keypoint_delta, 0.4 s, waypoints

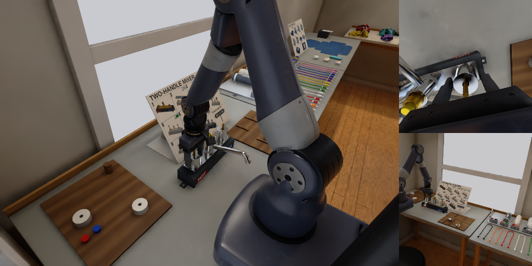R -1 560 577, 0 100 0, -59 0 -81, 62. Base. Camera 655, 2 61 79, 100 -3 0

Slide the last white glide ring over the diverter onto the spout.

R501462500500499501500499501 B500500500
